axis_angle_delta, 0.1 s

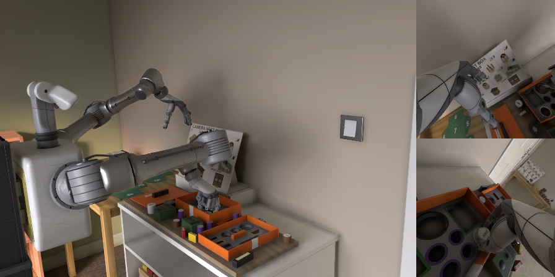R 601 -74 68, -2 6 -100, 32 -95 -6, 23, tips 14 23 134, 17 76 135, 7 48 67, -11 46 60. L 648 187 389, 0 0 -100, -100 0 0, 104, tips 9 10 133, 25 -112 135, 6 -113 135, -11 -113 131. Base. Camera -212 -1167 665, 59 78 -21, 79 -61 -4

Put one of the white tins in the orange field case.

right position: 0.0 0.1 0.4; gripper: 2.7; thumb: 0.0 -0.3 0.0; index: 0.0 0.3 0.0; middle: 0.0 -0.2 0.8; ring: 0.0 -0.3 0.7
left position: 0.0 0.0 0.0
base: 0.0 0.0 0.0
